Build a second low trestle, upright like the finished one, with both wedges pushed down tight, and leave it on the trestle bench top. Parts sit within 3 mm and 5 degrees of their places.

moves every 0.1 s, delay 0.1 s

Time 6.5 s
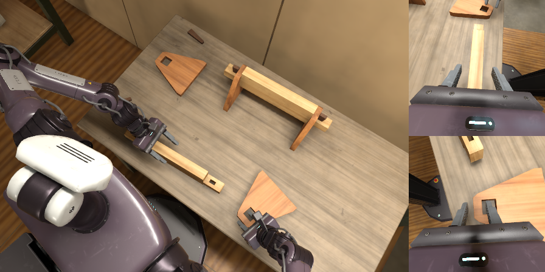C571 R537797280463582544577500564038e550696189 L474777333559572464447501415066e366692370

R499512500 L499513500500500501500
R499523501 L499526501
R499517501 L499530500
L499528500
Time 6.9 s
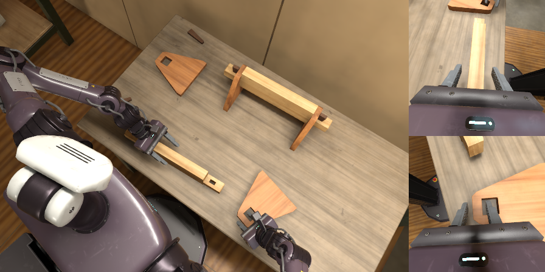C571 R537803280463582544577500564038e549700191 L474785334559572464447500415066e367696369

L499516499
L498505499
hold
R499500499501500500462 L499499500500500500460
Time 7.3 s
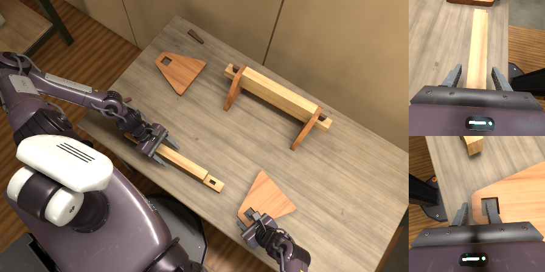C571 R537804280463582544577500564038e549701191 L473791334559572464447500415066e369701368

L500499500500500500460
L500499500500500500460
R499499500
L499499499500500500460
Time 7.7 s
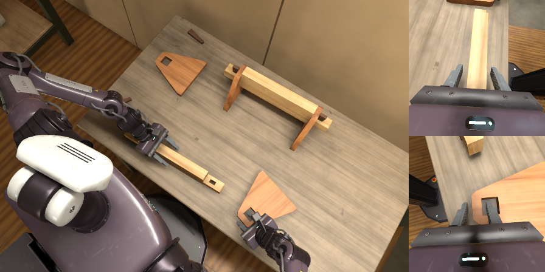C571 R537804280463582545577500564038e549701191 L474791334559572464447500415054e369701368

L499500499500500500460
L499500499500500500464
hold
hold
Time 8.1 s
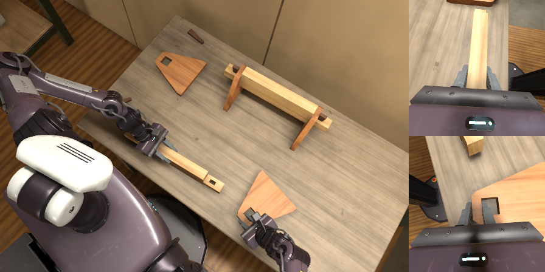C571 R537804280463582545577500564021e549701191 L473791334559572464447500415036e369701368

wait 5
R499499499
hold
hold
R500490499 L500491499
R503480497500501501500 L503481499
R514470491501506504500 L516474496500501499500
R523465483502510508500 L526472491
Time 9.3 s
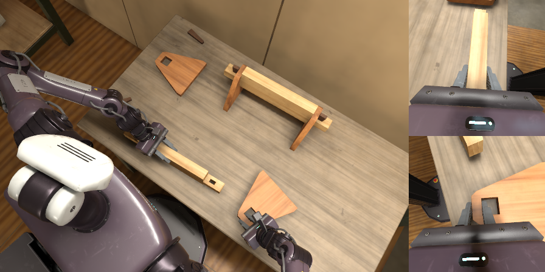C571 R537800280463582544577501563021e549698190 L474787334558573464448499415036e368700369

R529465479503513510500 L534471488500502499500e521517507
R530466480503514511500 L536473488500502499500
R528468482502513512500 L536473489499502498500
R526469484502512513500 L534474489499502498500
